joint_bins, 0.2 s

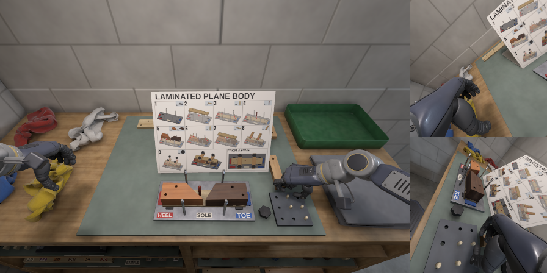R joints 77 79 -111 93 112 -48 -63, 424 -276 47, 0 0 -100, 43 90 0, 11, tips 17 28 106, 17 66 107, 6 43 74, -10 40 66, -22 39 60. L joints 100 104 -96 118 85 -43 24, 402 378 204, 0 1 -100, -100 0 0, 66, tips 15 -6 124, 20 -87 125, 4 -88 125, -13 -88 122, -28 -90 109. Torso joints 641. Base. Head 0 46. Camera 113 0 643, 69 0 -72, 0 -100 0

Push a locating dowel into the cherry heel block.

128 125 126 126 125 129 125 29 128 128 128 128 128 128 128 128 128 128 128 128 128 128 128 128 128 128 128 128 128 128 175 128 128 128 128 128 128 128 128 128 128 128 128 128 128 128 128 128 128 128 128 128
